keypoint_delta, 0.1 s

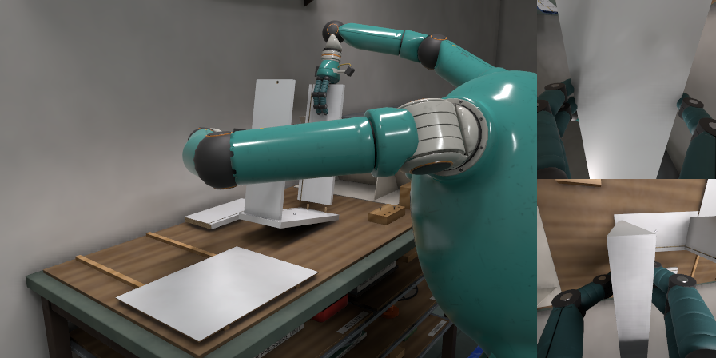R 164 151 1479, -15 96 -22, -58 -27 -77, 5, tips 0 -13 144, 12 10 146, -12 10 146. L -7 222 1252, 61 19 77, -79 0 62, 110, tips 0 65 146, 12 -62 147, -12 -62 147. Base. Camera 480, -1 24 97, 100 3 0

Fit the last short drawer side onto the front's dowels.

R501499500496498495502500503t500526486i500473484m500473484 L500499499512499492489499510t500461500i500534501m500534501 B500500500
